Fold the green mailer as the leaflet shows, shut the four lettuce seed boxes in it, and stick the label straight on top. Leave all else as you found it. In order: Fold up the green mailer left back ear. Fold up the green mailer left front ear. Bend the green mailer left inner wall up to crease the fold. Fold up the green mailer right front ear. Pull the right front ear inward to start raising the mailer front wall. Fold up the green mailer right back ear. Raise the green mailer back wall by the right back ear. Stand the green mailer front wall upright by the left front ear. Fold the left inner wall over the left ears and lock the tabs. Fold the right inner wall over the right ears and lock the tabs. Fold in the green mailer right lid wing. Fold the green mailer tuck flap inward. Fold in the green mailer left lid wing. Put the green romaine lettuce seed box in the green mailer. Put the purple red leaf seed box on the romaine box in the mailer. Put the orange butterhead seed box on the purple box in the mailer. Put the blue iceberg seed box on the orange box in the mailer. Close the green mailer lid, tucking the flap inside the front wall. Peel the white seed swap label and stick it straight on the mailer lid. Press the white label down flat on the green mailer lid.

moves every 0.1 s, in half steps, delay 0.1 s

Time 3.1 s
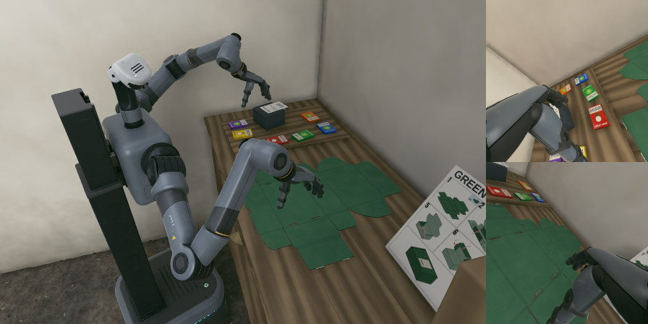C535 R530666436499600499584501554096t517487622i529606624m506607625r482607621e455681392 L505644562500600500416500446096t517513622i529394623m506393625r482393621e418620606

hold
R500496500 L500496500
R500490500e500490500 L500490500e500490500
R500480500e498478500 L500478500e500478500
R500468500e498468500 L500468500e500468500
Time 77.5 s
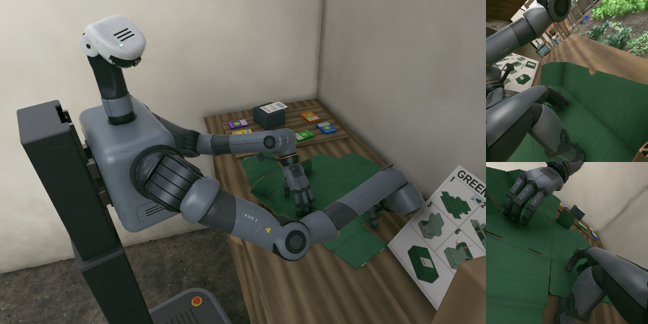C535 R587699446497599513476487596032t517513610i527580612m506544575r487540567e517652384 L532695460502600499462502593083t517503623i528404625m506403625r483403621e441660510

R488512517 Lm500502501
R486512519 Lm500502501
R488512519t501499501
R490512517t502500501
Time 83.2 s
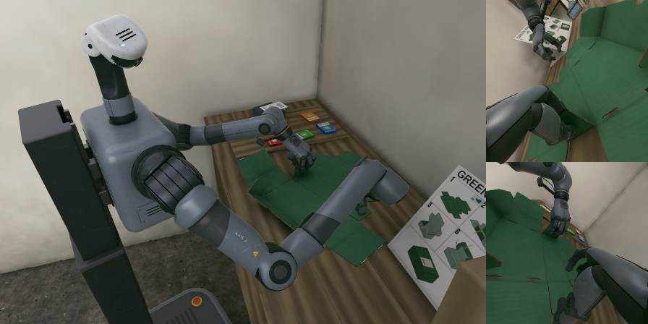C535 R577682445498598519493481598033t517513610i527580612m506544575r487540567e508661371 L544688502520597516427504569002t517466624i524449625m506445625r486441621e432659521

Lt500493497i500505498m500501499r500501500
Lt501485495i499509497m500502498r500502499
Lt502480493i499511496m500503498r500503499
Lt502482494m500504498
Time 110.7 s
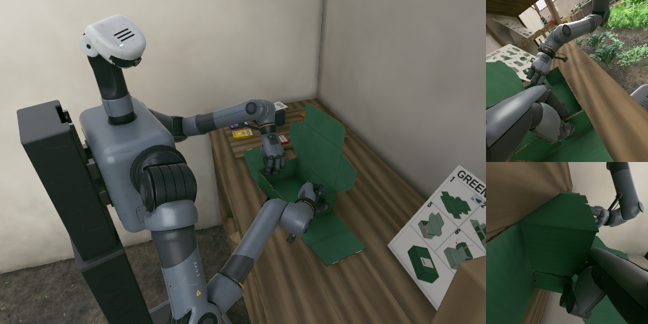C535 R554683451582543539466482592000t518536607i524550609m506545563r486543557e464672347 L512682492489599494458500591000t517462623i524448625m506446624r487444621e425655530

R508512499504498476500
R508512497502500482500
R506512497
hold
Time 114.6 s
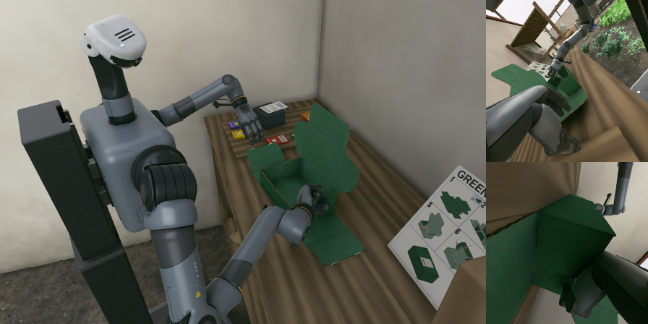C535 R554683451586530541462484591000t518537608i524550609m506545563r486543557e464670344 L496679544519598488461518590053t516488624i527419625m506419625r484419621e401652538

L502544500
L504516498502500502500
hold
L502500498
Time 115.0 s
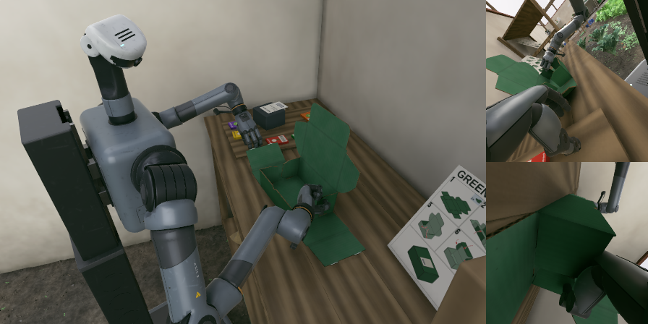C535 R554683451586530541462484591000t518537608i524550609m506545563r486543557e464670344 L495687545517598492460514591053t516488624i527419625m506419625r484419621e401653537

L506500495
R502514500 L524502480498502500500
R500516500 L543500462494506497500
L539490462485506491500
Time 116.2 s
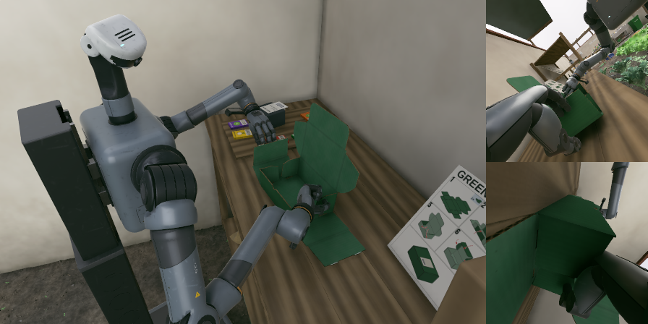C535 R554683451586530541462484591000t518537608i524550609m506545563r486543557e464670344 L510671518522584451466554577052t516488624i527419625m506420624r484419621e415659530

L538504416473500486500
Rt505518491 L535520426473500488500
L530530437475500490500
L522534452481500492500
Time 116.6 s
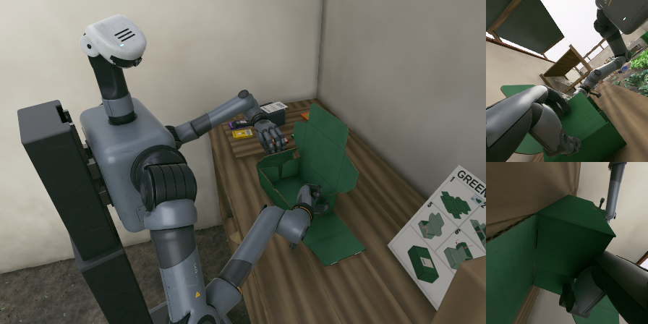C535 R554683451586530541462484591000t518537608i524550609m506545563r486543557e464670344 L518671501528571435472570565053t516488624i527419625m506419625r484419621e419666521

L517530464491500495500
L514518477514498497500m500501500
L511510485536496497500
L509508487548496496500t500499500m500501500
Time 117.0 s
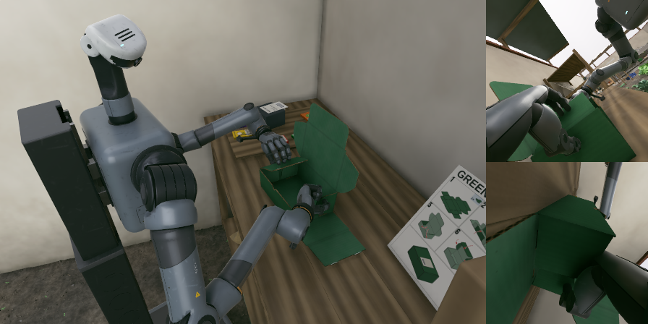C535 R554683451586530541462484591000t518537608i524550609m506545563r486543557e464670344 L521676494531571437474570566054t517488624i527419625m506418624r484419621e419667519

L509508487550496493500m500501500
L511510489551492487500i500501500
L511512491552488481500t500498500
L513514491552488479500
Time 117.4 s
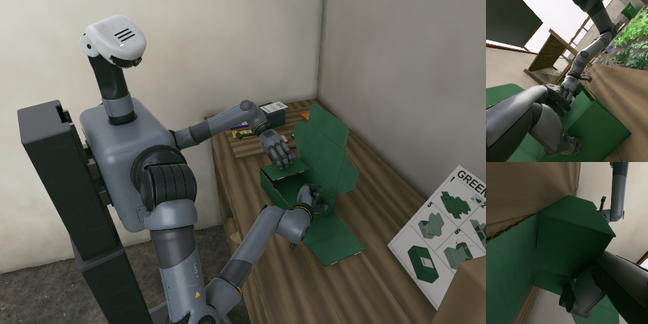C535 R554683451586530541462484591000t518537608i524550609m506545563r486543557e464670344 L523678493540586468474544586053t517488624i527418625m506419624r484419621e415666522

L513516493552486479500
L516516495548484477500i500502500
L516514499544482474500
L518514498542482474500m500499500
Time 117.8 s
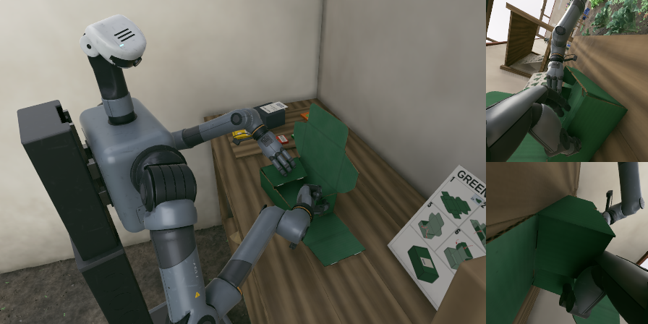C535 R554683451586530541462484591000t518537608i524550609m506545563r486543557e463670344 L526681493555583505469515594053t517488624i527418625m506419624r484419621e410668521

L516514499538482476500t499498500i500503500
L512510501523488484500
L506506501509496493500t499497499
hold
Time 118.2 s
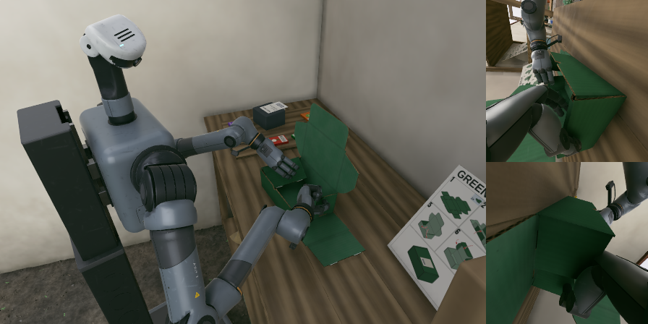C535 R554683451586530541462484591000t518537608i524550609m506545563r486543557e463670344 L529682493565571528460500592054t517489624i527419625m506419624r484419621e407670518

hold
Lt499496500
Li500502499
L503504506498500504500t500498501i500501500m500504500r500504500
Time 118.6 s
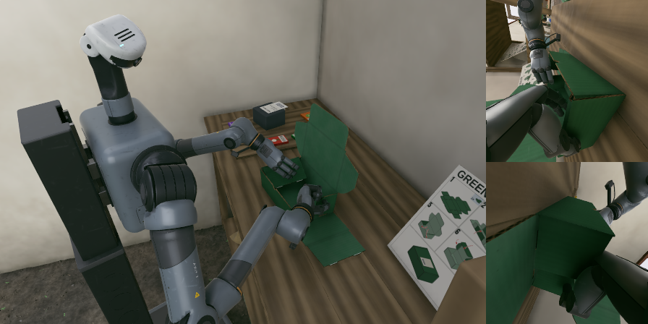C535 R554683451586530541463484591000t518537608i524550609m506545563r486543557e463670344 L529682493565571529460499592053t517488623i527419625m506419624r484419621e407670518

L503512510495500514500t500499500m500510500r501510500
L505518514494500525500t501490500i500506500m500502500r500505500
Rt504518491 L505520516493498529500t501489499e535488509
L503518516493498529500t500492500i500505500m500498500r500499500
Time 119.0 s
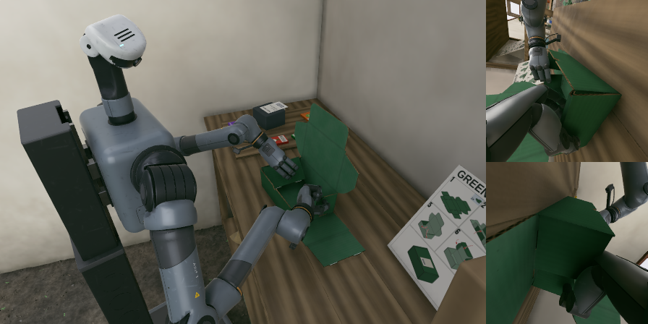C535 R554683451586530541463484591000t518537608i524550609m506545563r486543557e463670344 L529685495554581525460498592043t517481623i526422625m506423625r485425621e412668520

L501518512492500527500i500506500m500502500r500503500
L499516508494498527500t500496500m500503500r500504500
L496516504495498529500t500496499i500505499m500504499r500505500
L494516501497498528500t500496499i500505499r500504500
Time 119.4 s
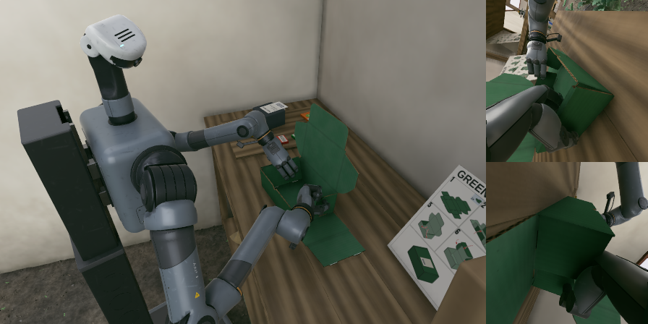C535 R554683451586531541463484591000t518537608i524550609m506545563r486543557e463670344 L527689497536591522460494591033t517476623i526426624m506425624r485429621e419665522

L494514501497498528500m500503500r500503500
L494510501498498520500t500498500
L498504500t500497500i500504500m500502500r500502500
Lm500502500
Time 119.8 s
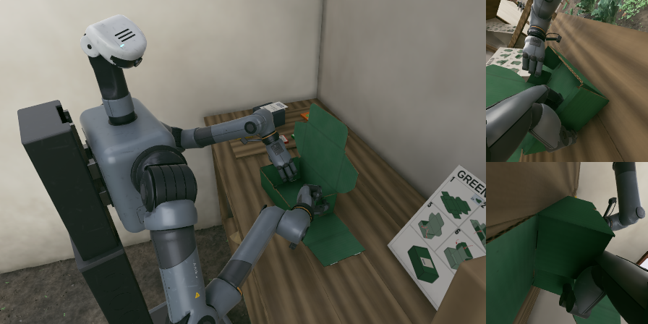C535 R554683451586531541462484591000t518537608i524550609m506545563r486543557e463670344 L526691496522595520460490591028t517473623i526429624m506428624r486432621e423663522

L502502500t501496499i500505500m500503500r500502500
R502502500500500500500 Lt501494499i500506500m500503500r500502500
Lt501493498i499507499m500503499r500502500
R502502502 L500500500t501491498m500503499r500502500
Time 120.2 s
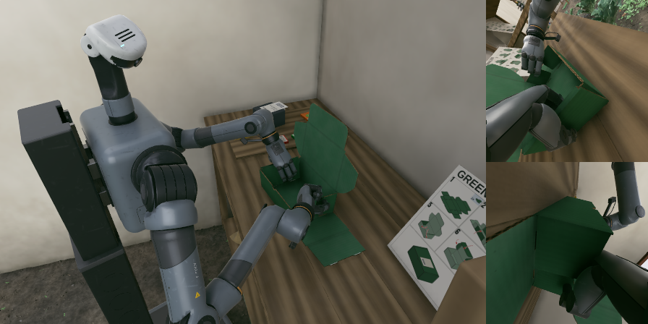C535 R554683451585532541463484591000t518537608i524550609m506545563r486543557e464671344 L526691496522595521460490591023t517471622i525432625m506432624r486435621e423663522

Lt501490498i500506499r500502500
Lt501490498i500506499m500502500
Lt500496499i500504499r500501500
R498506500502500496500 Lt500498500m500500501r500501500
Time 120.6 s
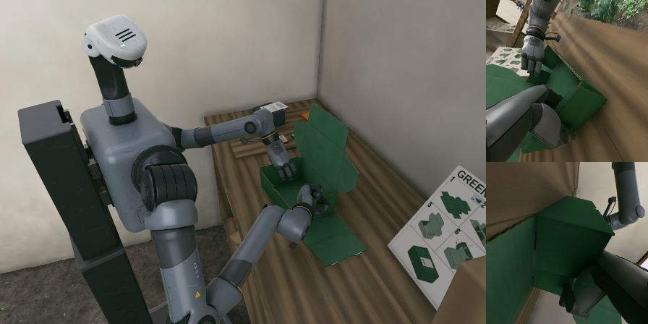C535 R554683451586532541463484591000t518536608i524550609m506545563r486543557e463670344 L525691497522595521460490591018t517469622i525434624m506434623r486436621e423663522

R498512500501500492500 L500500498498500502500t500499500i500502500m500499501
R496516500501500490500 L498502496497498510500t500501500i500499500
L496508496498498520500m500499500
Rt503519488i499482485 L496510496498498520500
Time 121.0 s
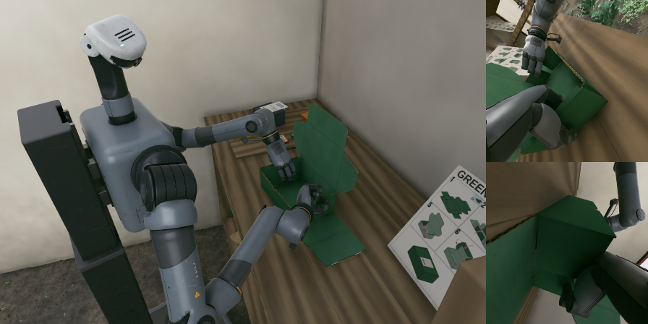C535 R554683451586530541462485591000t518536608i524550609m506545563r486543557e463670344 L525691496515597519460488591023t516472623i525433624m506433624r486437621e426662522

L498508496t500499500i500501500
hold
Lt501499500
Lt501499500
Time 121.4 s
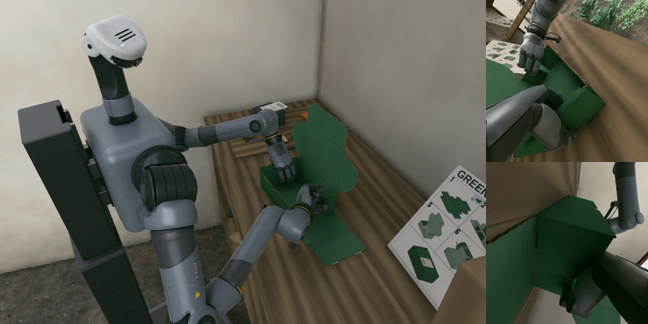C535 R554683451586530541462485591000t518537608i524550609m506545563r486543557e463671344 L524692495511598519460487591024t516473623i525433624m506433624r486437621e427661522

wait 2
Lt501493499i500502500m500501500
Lt502485496i500506498m500504499
Lt503478493i499511497m500506498r500502499
Lt503474491i499513496m500506498r500504499
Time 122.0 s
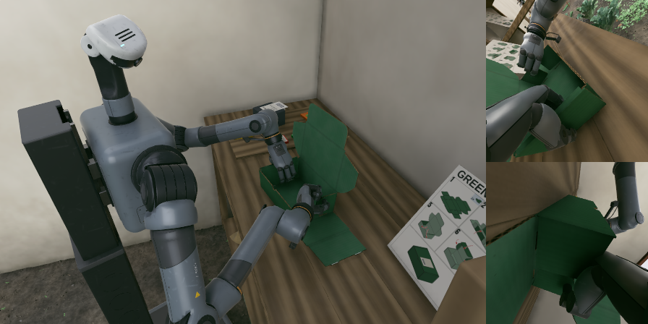C535 R554683451586530541462485591000t518537608i524550609m506545563r486543557e463671344 L524692496511598519460487591017t517469622i525436624m506436623r486437621e427661522

Lt504474490i499513496m500505498
Lt504474489i499512496m500504498
Lt504474489i499513496m500506499r500503499
Li499512496m500505499
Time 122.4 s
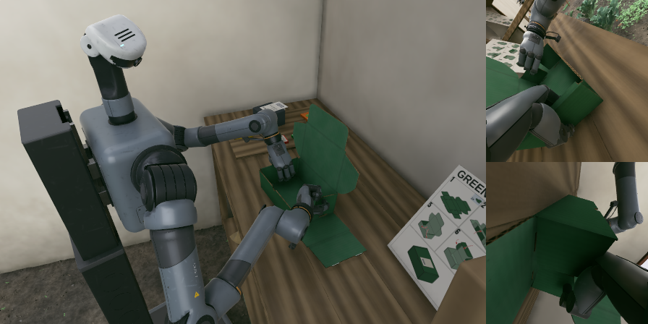C535 R554683451586530540463485592000t518536608i524550609m506545563r486543557e463671344 L523692496511598519460486591005t517462621i525441623m506441622r486441620e427661522

Li499513495m500505499
L505498493t504474488i499514495m500506498
L504498496496502498500i499513495
L502498500487504495500
L502498504481504492500m500505498
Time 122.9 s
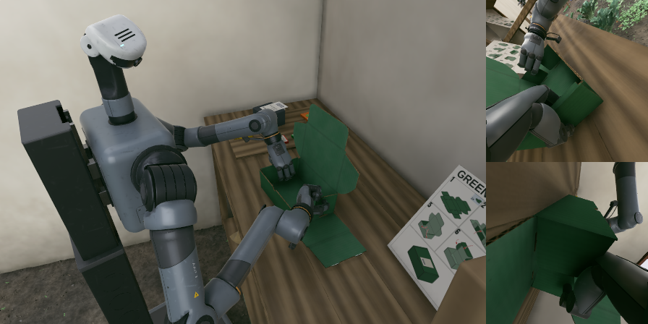C535 R554683451586530540463485592000t518536608i524550609m506545563r486543557e463671344 L523692496512598515461491592004t516462621i525442623m506442623r486441620e426662522

L502498504479504490500
L500498504477504490500
L501498506477504492500
L501498506481504492500
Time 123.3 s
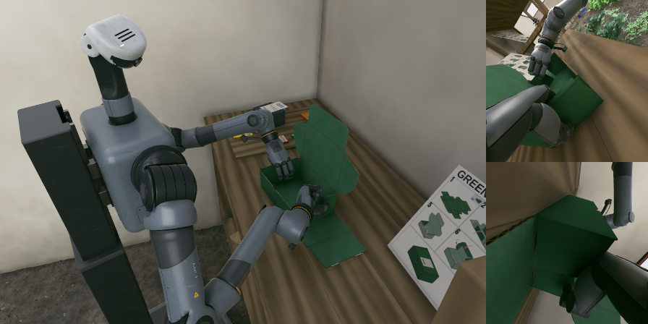C535 R554683451586530540463485592000t518536608i524550609m506545563r486543557e463671344 L523692497519598499464508593004t516460621i525441624m506440623r486440620e422664522

L502498504483504494500t504477490i499515494m500507497r500503499
L502498504489502495500
hold
hold
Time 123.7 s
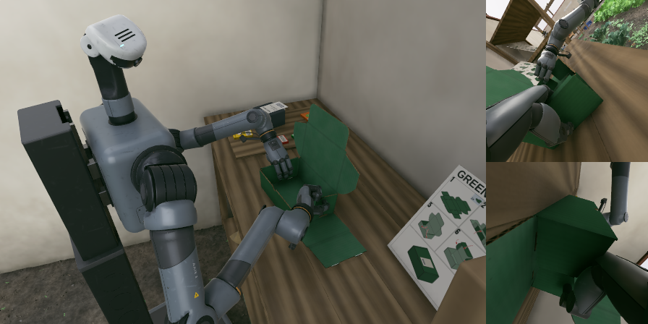C535 R554683451586530540463485592000t518536608i524550609m506545563r486543557e463671344 L523692497523597491466517593003t517460621i525440624m506440624r486439620e421665521

Lt503484493i499513495m500506497
L502500502498500500500t501494498i500504499m500502499r500501500
Lt500501500i500499500m500499500r500499500
Lt500501500i500499500m500499500r500499500
Lt500502500i500499500m500498500r500498500
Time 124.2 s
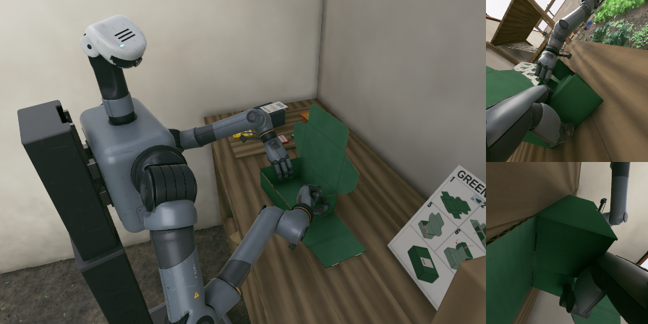C535 R554683451586530540463485592000t518536608i524550609m506545563r486543557e463671344 L523692497522597490466517592007t517462621i525438625m506438624r486438621e421665521

Lt500502500i500498500m500498500r500498500
L502500500t500507501i501495500m500494500r500495500
Lt500510501i501494499m500494500r500495500
Lt500509502i501495500m500494500r500496500
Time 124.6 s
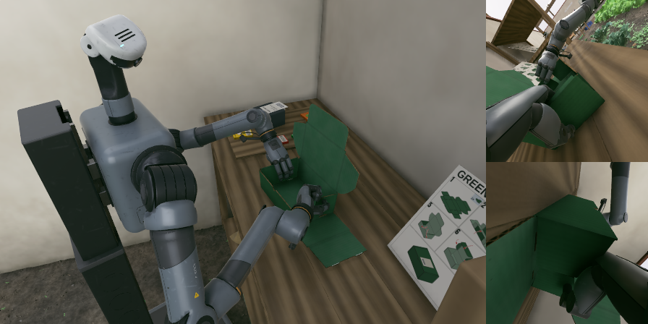C535 R554683451586530540463485591000t518536608i524550609m506545563r486543557e463671344 L523692497523597490466517592020t517468622i525432625m506432624r486433621e421665521

Li500497499m500498500
L502500502504498498500t500503501i500499500r500499500
L506496497517496486500m500501500
L509492493530492475500i500501500
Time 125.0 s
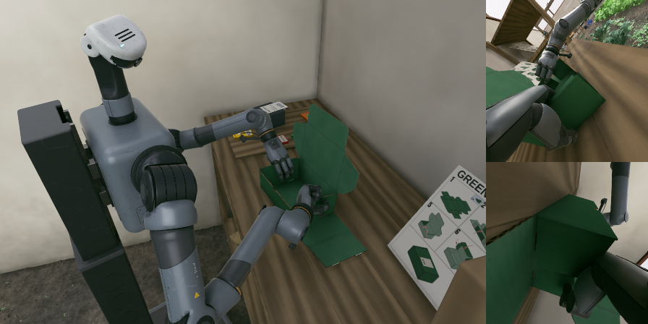C535 R554683451586530540463485591000t518536608i524550609m506545563r486543557e463671344 L524691497527596496465514593029t517474624i526428625m506429625r485431621e420665521

L511488491533492467500m500502500
L511488493533492463500i500502500r500501500
L512490497530494459500i500503500m500501500
L512490499526496455500
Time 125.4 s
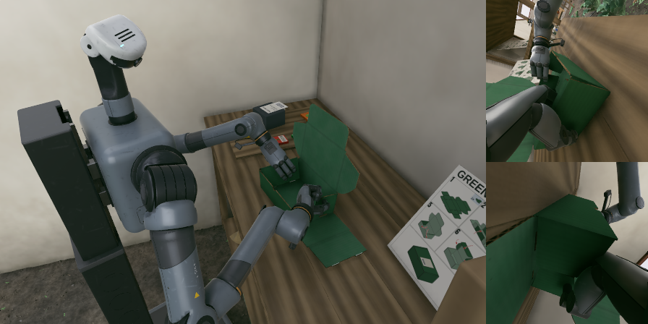C535 R554683451586530540463485591000t518536608i524550609m506545563r486543557e463671344 L527688497551584520461501592028t517474624i526429625m506431625r485431621e411669519

L510492501522498454500i500503500m500501500e449526473
L508494503520500456500e451524470
L506504501514500473500i500503500
L504516500505500489500
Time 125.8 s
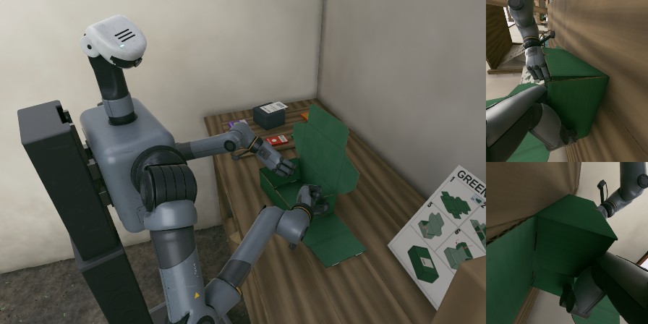C535 R554683451586530540463485591000t518536608i524550609m506545563r486543557e463671344 L530686497572562531461500592027t517474624i526431625m506432625r485432621e402673514

L504522500
L502522502
L500520502
L500524502
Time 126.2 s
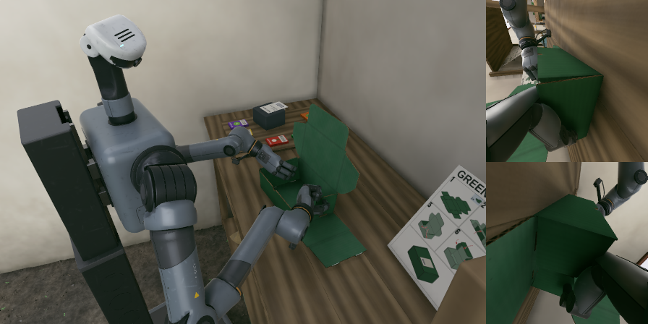C535 R554683451586530540463485591000t518536608i524550609m506545563r486543557e463671344 L530688497572562531460500592027t517475624i525432625m506432625r485432621e401674513

L500528504i500500499
L500530504
L500532504i500499500
L503534506
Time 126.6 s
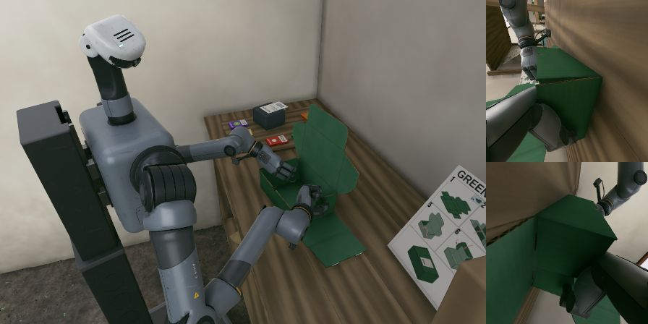C535 R554683451586530540463485591000t518536608i524550609m506545563r486543557e463671344 L530689497571563531460500592027t516475624i525432624m506432625r485432621e402673514

hold
L503532506t501498500
hold
hold
Rt501510495i499490493 L501502506t501504499i501494500m500494500r499494500
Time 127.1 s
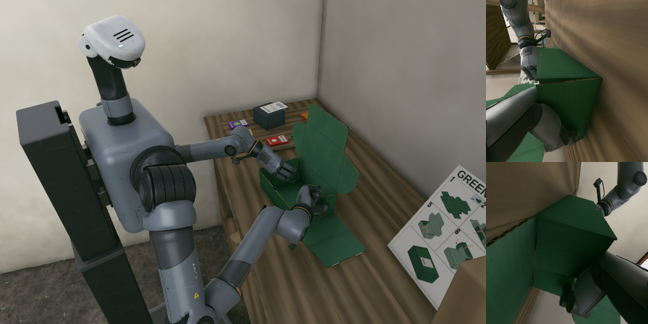C535 R554683451586530540463485591000t518536608i524550609m506545563r486543557e463671344 L530689496570564530460500592028t516476624i526431625m506432625r485432621e403673514

Rt500501500i500499500 L499474508501498494500t501506499i501492500
Rt500499500i500501500 L501450506500498498500i501493500m500495500e504496504
R498512500t500498500i500502500 L500436502495500509500t500503500i500497500e527488514
R496494496t501498500i500502500 L495430494481500536500e563472530
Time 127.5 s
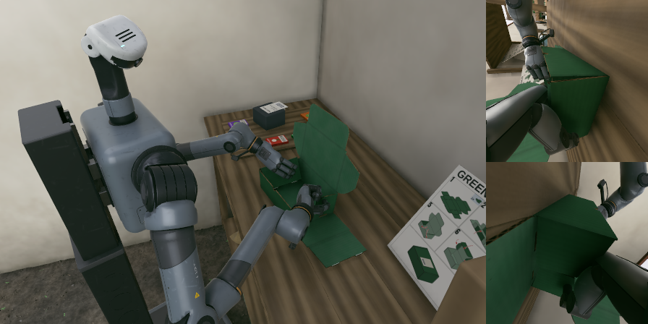C535 R554683451586530540462485591000t517535608i524551610m506545563r486543557e463671344 L529682497569566530460500592041t517481623i526422625m506426625r485426621e405672516

R493472495t500497500i500502500 L489428485469498559500
R492446497t500492501i501511500m500499504r500499504 L492436457464490562500i500502500
R491434495500500500500t500488500i502515499m500498507r500499505 L502454430465480555500i500504500
R492448479492494525500t500486500i502518499m500499508r500499505e530478477 L512486411470472541500
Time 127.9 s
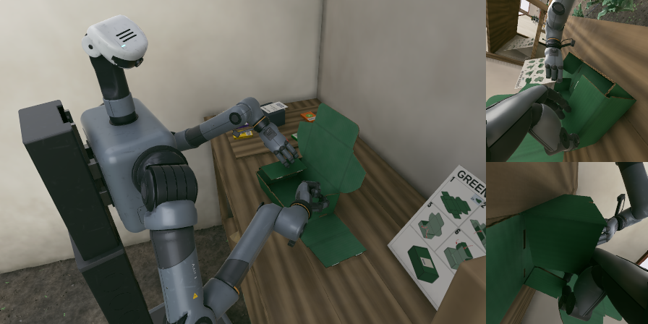C535 R552675450587528541462485591006t518529609i525559610m506544565r487542559e461671344 L527670491537592515455504589041t517482623i526422625m506426625r485426621e425665519

R495472464485486550500t500485504i502517500m500500506r500499505e570450449 L518524412478470526500
R496484460480482564500t499488506i501513503m500501505r500499504e593430443 L513568443487480513500
R498486462478482566500t500494502m500500503r500499503e594426457 L504600480
R499486464476482566500t500499498r500499502e588432478 L496612502t502504502
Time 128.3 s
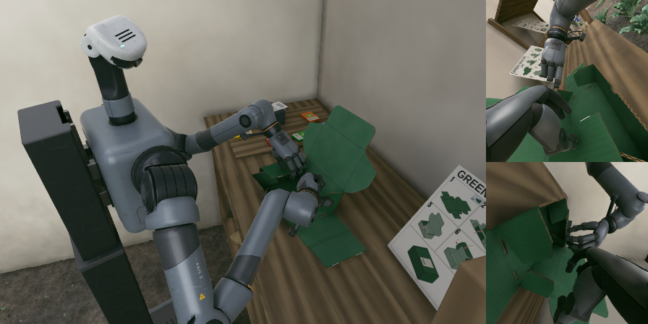C535 R550670442566562542460482590032t517512613i527579611m506544574r487541565e478658334 L529675474519598506440507579032t515473621i526425625m506426625r485426621e429667511

R501490466476482568500 L495612513t503511504
R510510519508506479500r500500501e472520505 L509502507498500502500t504518506
Lt505524507
Lt505525505
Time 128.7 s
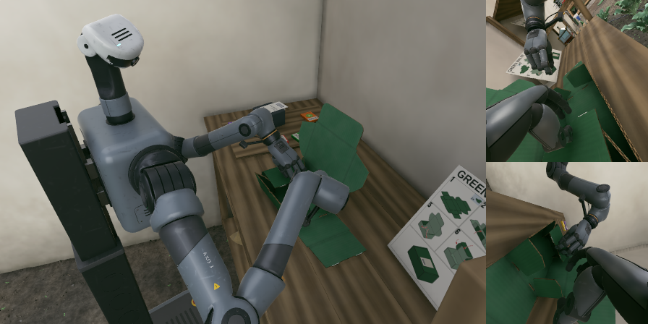C535 R550671441555573541459480589033t517513610i527580612m506544575r487540567e480656333 L530676474520598507439507579030t516472622i526425625m506426625r485426621e429667511

Lt504521502
Lt505517501
hold
R504504504498502502500t500502498i500498498 Lt504511500
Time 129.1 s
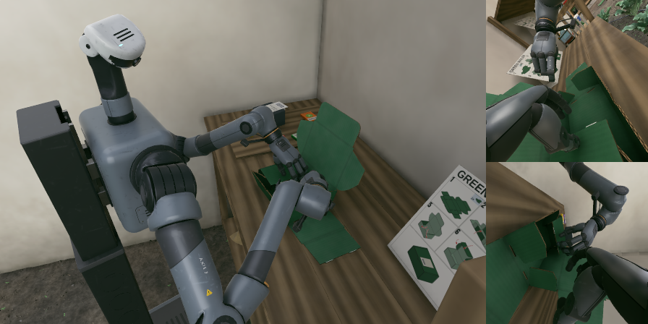C535 R550669441560568542459481589033t517513610i527580612m506544575r487540567e479657333 L530676474521598507439507579043t517484625i526425625m506426625r485426621e429667511

R513506527492516521500t500505498i500495497 Lt503509500
R525510558484532546500t500505498 Lt503507499
R533524569481540556500t500504499i500496499e587526592 Lt503505499
R530540564481538552500t500505499i500495499e571522592 Lt503505500
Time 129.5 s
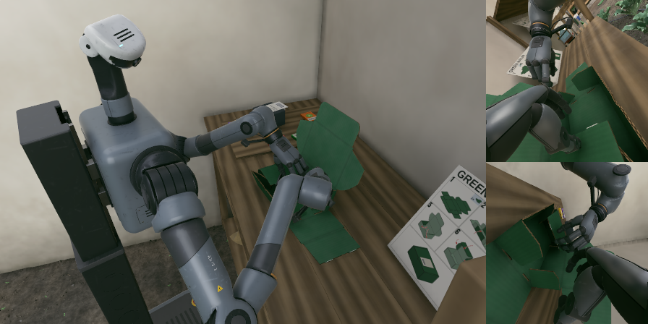C535 R552671446552580531473481594027t517517608i527576609m506544575r487540567e487659340 L530676474520598507439507579045t517486625i526425625m506426625r485426621e430667511

R518548541489524533500t500501499i500498499 L499516506t502504500
R506548518497510512500t500507499i499493498m500500498r500500498 Lt501504500
R498536502t500501500i500499500m500500501r500500499 Lt501503500
R500516498500500500500t500503500i500496500m500501500 Lt501503501
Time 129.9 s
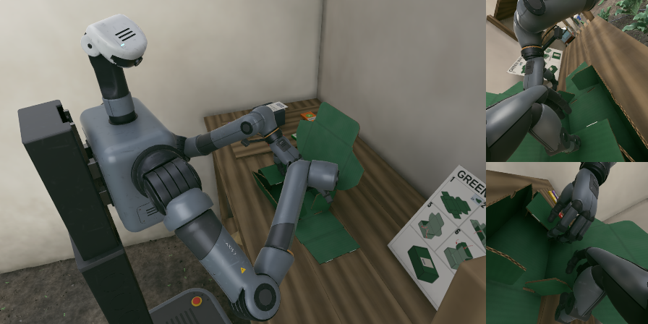C535 R556682455534593514496487599018t517522607i526570608m506544574r487540566e495663353 L530676474520598507439507579043t518485623i526425625m506426625r485426621e429667511

Rt500499500i500502501m500500501r500500501 Lt501502501
Lt501501501
Lt501500500
hold
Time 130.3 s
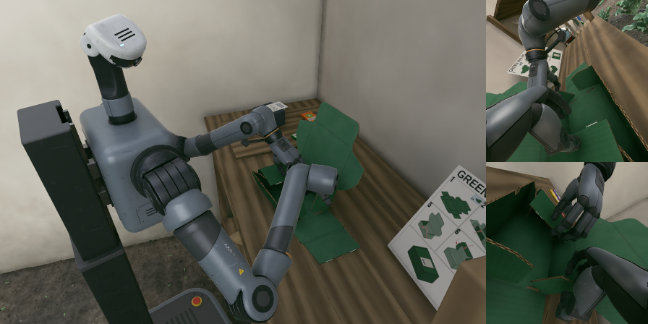C535 R556682454534593514496486599019t517522607i526571609m506544575r487540566e495663353 L529676474520598507439507579043t517484624i526425625m506426625r485426621e429667511

R500500502 Lt501500500
Lt500499501
R502500502
Lt500498500
Lt500498500
Lt500497500
Rt500504500i500496500
Ri500495500
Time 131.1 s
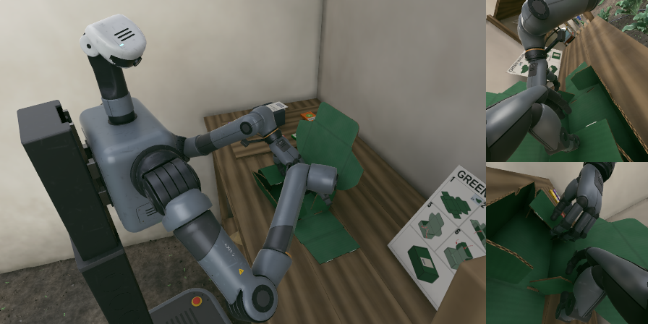C535 R556682454534593514496486599019t517522607i526571609m506544575r487540567e495663353 L529676474520598507439507579041t517482624i526425625m506426625r485426621e429667511

Ri500495500 Lt501498500
Rt500502500i500495500
Ri500495500
Rt500502500i500495500
